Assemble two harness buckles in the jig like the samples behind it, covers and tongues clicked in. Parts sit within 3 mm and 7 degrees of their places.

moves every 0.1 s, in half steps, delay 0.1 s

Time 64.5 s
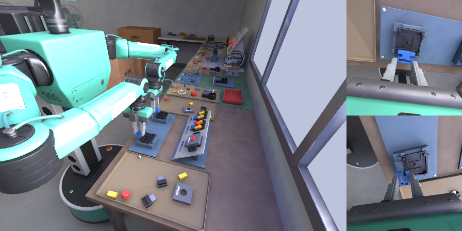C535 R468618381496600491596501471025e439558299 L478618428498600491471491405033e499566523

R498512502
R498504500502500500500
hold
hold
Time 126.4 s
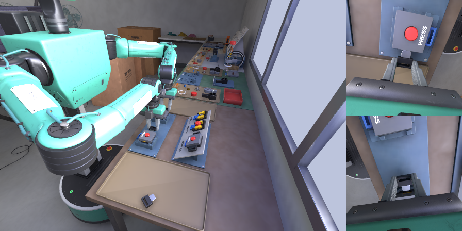C535 R481623396500600500596500472033e447563309 L494623441499600499404499528033e496562533

L496496494
R496496496 L496496494
R495496492 L497496492
R495496490 L495498490
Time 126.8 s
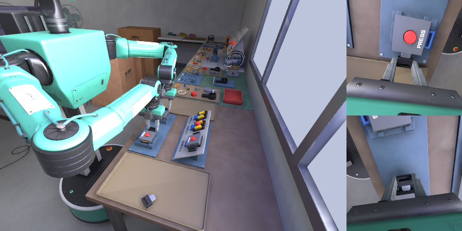C535 R480623394500600500596500471033e446563307 L493622439499600499404499529033e496562532

R495498492
hold
L498498500
hold
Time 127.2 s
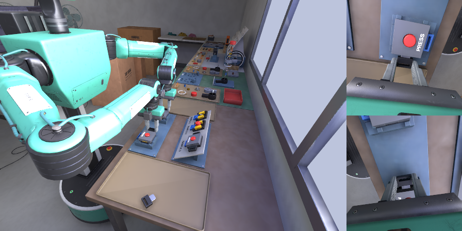C535 R480623393500600500596500471033e446563307 L493622438499600499404499528033e497562531

L498498498
R498498494 L495498492
R495500488 L493498488
R493500484 L493498484
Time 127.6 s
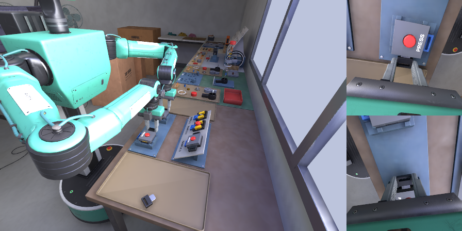C535 R480623392500600500596500471033e445563306 L493622437499600499404499528033e497562529

R493498484 L493498484
R493498486 L493498484
R493498484 L493500482
R493500484
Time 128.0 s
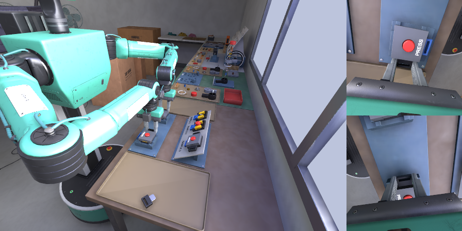C535 R479623391500600501596500472033e443563304 L492622436499600500404499528033e498563527

R495500486
R498500496 L496500494e498496506
R500500506 L498500504
R501500510 L501500508
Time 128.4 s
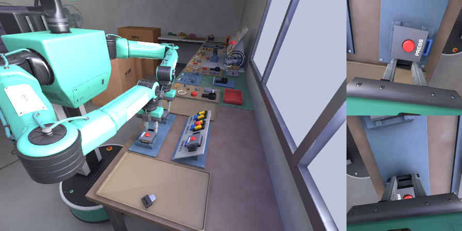C535 R479623391500600500596500472033e444563304 L492622436499600500404499528033e498562528

R501498512 L501498510
R501498510 L501498508
hold
hold
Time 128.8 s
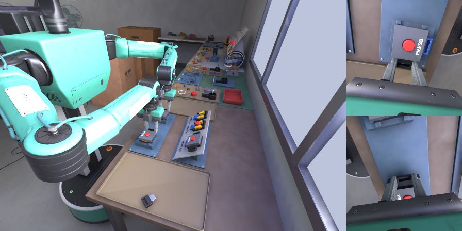C535 R479623391499600499596500471033e445563306 L492622436499600499404499529033e497562529

R498498502 L498500500
R498498498502500498510 L498500496500498500510
R498500498502500500506 L498498496500498500506
R498500498 L498498498500500500500
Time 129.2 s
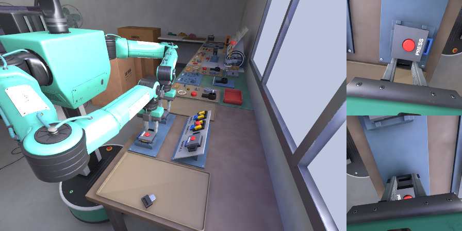C535 R479623391500600499596500472043e444563305 L492622436498600499404499528042e497562529

R498498498500500500500 L498498498
hold
hold
hold
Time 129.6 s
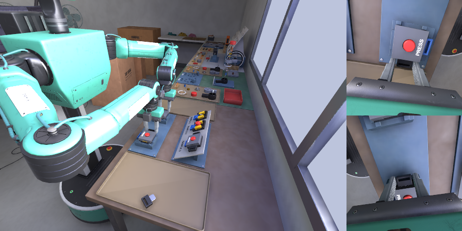C535 R479623391500600499596500472039e444563305 L492622436498600499404499528039e498562529

R498486500 L498488500
R498470498 L498478500
R497454488500504500500e495470490 L500462500500496500500
R498448472500506500500 L506454502500490500500
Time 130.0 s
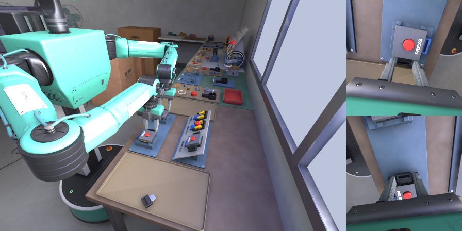C535 R479618390499600499596500471039e444560304 L492618436498600499404499527039e498560529

R502462440500512500500 L532460506500476500500
R504484410500518500500 L561472508502462500509
R505498395500522500500 L577486511502450500500
R505504393500526500500 L583498512500442498500
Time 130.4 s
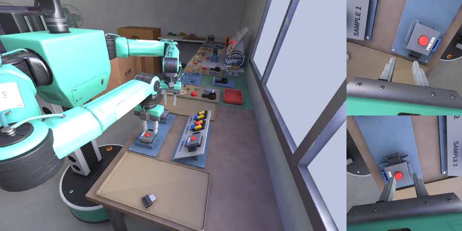C535 R480613373499600500591500459039e433556293 L504612438498600499400498501039e497557530

R505506395500528500500 L583504512500436498500e500500500
R503504396500528498500 L585504512500432498500e503496492
R503504396500530498500 L585504508500430498500
R503506396500530500500 L583506506500430500500
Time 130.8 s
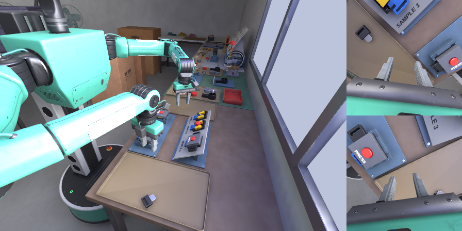C535 R482614351500600500581500441039e418557283 L522613440499600499412499453048e497557530

R505506397500528500500 L582508504500430500500
R505506397500526500500 L584508502502434498500
R505506397500524500500e455494481 L580512500502442498500e513500463
R503510402500522500500 L574518499500452498500
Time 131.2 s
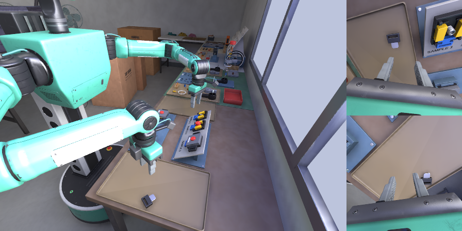C535 R484616328499600501567501426039e405556277 L540616440499600500444499417048e500558524

R502520418498518500500 L558524500500464498500
R502530438498512500500 L540530501500474498500
R501530462 L520528501
R499526484500502500500 L506520502500496498500
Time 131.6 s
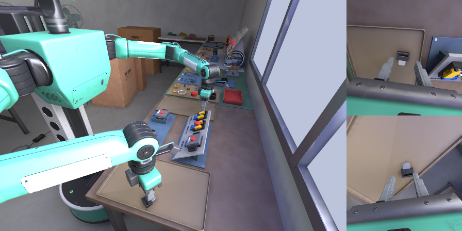C535 R485622314499600500560501420039e400558275 L550622440499600500462499408048e501561519

R498514498 L500510502
hold
R500498502
hold
hold
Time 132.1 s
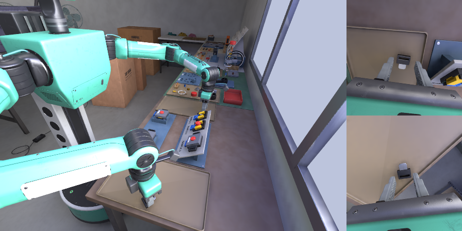C535 R485624313499600501560501420039e400559276 L550623440500600500462500407048e501562519

hold
hold
R498496504 L498498502
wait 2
L498498502
hold
R502506502500502500509 L498504502
R506518506 L500518504500498500500
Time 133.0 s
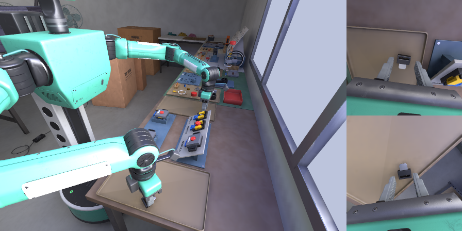C535 R485624314499600501560501420039e400559276 L550623440500600500462500407048e501562519

R507524508 L500528504
R504526506 L498526502
R500520502 L496518500
R498512500 L498510500
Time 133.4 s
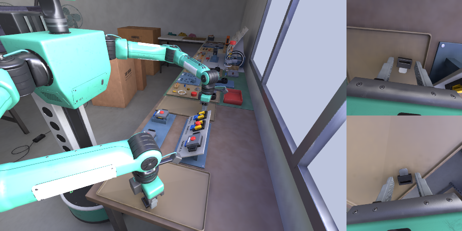C535 R486630315499600501559501419048e402561276 L551629441500600500463500407048e501564519

L498504502
R498500502
R498500502498500498460 L498498502500500500460
R498498502498500498460 L498498500500500500460
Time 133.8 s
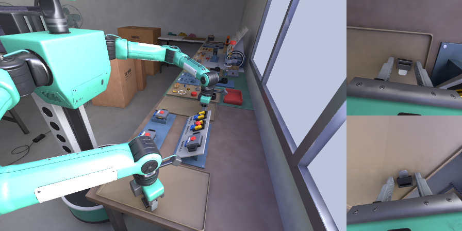C535 R486631315499600501559501419048e402561276 L550630441500600500463500407048e501565519

R498498500500500500460 L498498500500500500460
L500498500500500500490
L500498502500500500490
L498498502498500500490
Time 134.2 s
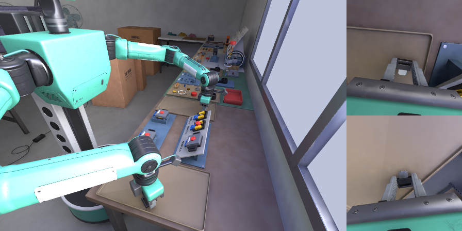C535 R486631315500600500559500419033e402561276 L551630441500600500463500407033e501565519

hold
hold
hold
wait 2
R502490504
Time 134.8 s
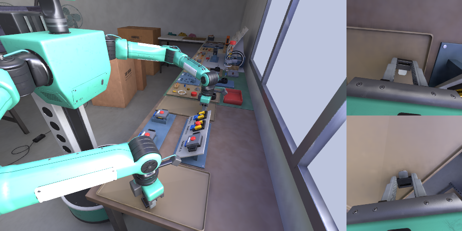C535 R486631315500600500559500419033e402561276 L551630441500600499463499407033e501565519

R509484507
R515490509
R515502509
R509506507
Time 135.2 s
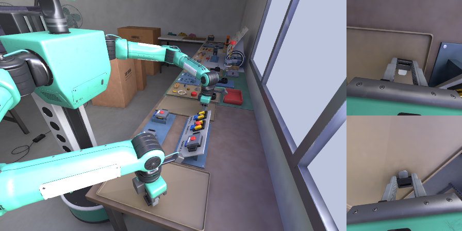C535 R489630316499600500559501419033e405561277 L551630441500600499463499407033e501565519

R502506504
R500504500
hold
hold
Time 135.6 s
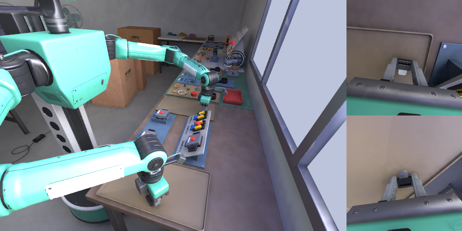C535 R490631316500600500559500419033e405562278 L551630441500600499463499407033e501565519

R498498502
R498498502500500500510
R498498502500500500506
hold
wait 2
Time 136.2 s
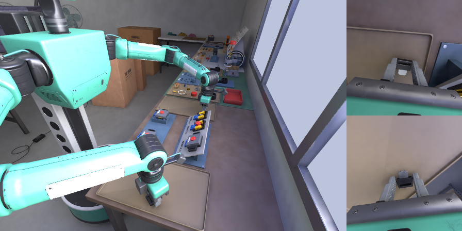C535 R490631316500600500559501419039e405562278 L551630441500600499463499407033e501565519

hold
R498484500
R498468500
R492452497
R487448493500500500509e492474495
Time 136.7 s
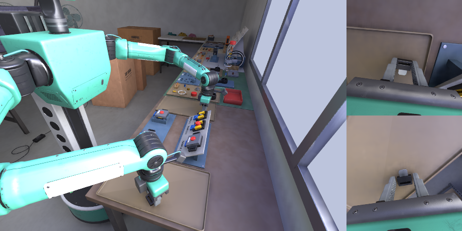C535 R489627316499600500559501419039e404560277 L551630441500600499463499407033e501565519

R485476493
R490508497
R494516498
hold
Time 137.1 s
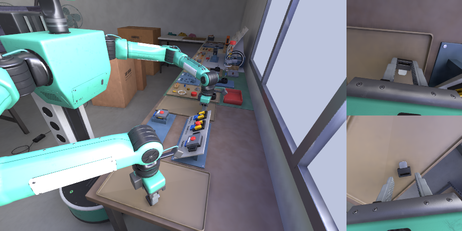C535 R487624315499600500559501419048e403558276 L550630441500600499463499407033e501565519

hold
hold
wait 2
R500512502
R500524502
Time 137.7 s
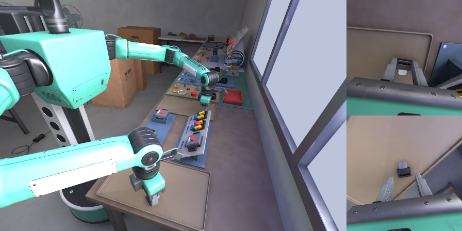C535 R487624315499600500559501419048e403559276 L551630441500600499463499407033e501565519

R498528502
R498522500
R498514502
R498506502
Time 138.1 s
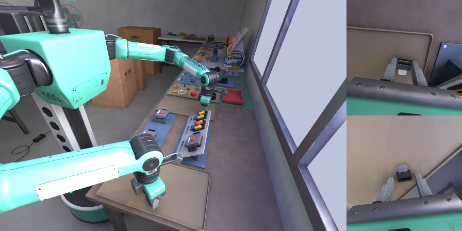C535 R487630315499600500559501419048e403561277 L551630441500600499463499407033e501565519

hold
hold
R500498502500500500460
R500498502500500500460
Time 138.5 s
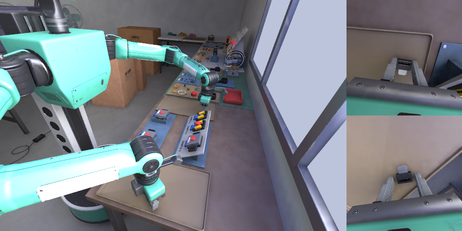C535 R487631315499600500559501419048e403561277 L551630441500600499463499407033e501565519

R498498500500500500460
hold
hold
hold
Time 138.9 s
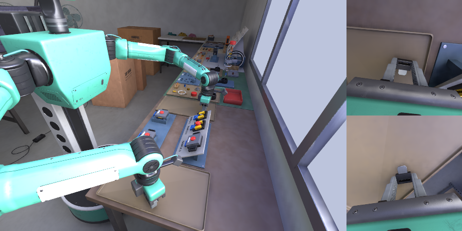C535 R487631315499600500559501419033e403561277 L551630441500600499463499407033e501565519

R498490502 L498484500
R498480502 L498468500500502500500
R498468502500498498500 L492446501500510500500
R496460506500494500500 L482432503500520500500e502468506
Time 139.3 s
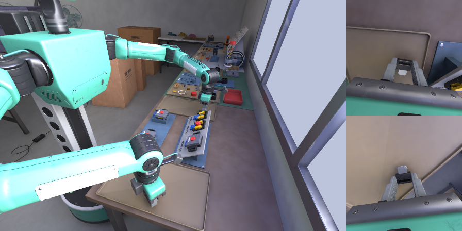C535 R487627315500600500559501420033e403560276 L550624441500600499460499408033e501562520

R491456521500488500500 L454434505500532500500e497466520
R487460541500484500500 L426446507500542500500e490476535
R482470559500480500500 L404466505500552500500e488488535
R479482570500474500500 L398484499500556502500e490498527
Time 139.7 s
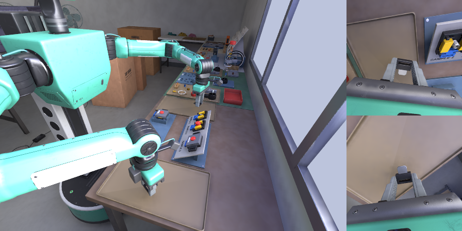C535 R485619322500600500568500427033e403557277 L536612441500600499435500424033e499557527

R477492572500472500500 L397496487500560502500e495502512
R477496572500470502500 L400498471500562502500e502504496
R477496572500470502500 L405498455500562500500e510502473
R477496572500470500500 L410498442500562500500e517502453
